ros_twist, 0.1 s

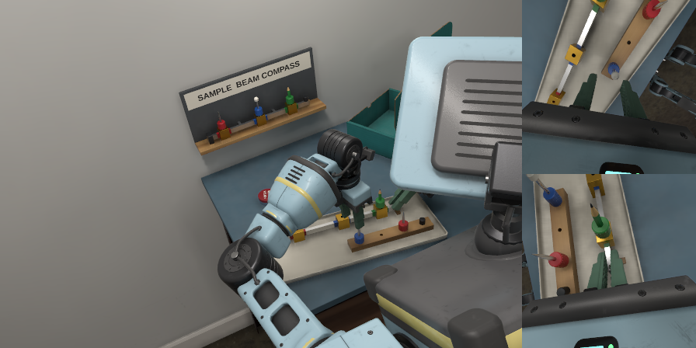R 576 -138 30, 12 63 -77, 98 -17 1, 7. L 531 12 98, 0 -9 -100, -99 -14 1, 39. Base. Camera -177 389 898, 76 -20 -62, -38 -91 -17

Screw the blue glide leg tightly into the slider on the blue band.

right_twist: {linear: {x: 0.000, y: 0.000, z: 0.000}, angular: {x: 0.00, y: 0.00, z: 0.00}}
right_gripper: {position: 0.000}
left_twist: {linear: {x: -0.030, y: -0.036, z: 0.004}, angular: {x: 0.19, y: -0.05, z: 0.03}}
left_gripper: {position: 0.039}
cmd_vel: {linear: {x: 0.000, y: 0.000}, angular: {z: 0.00}}
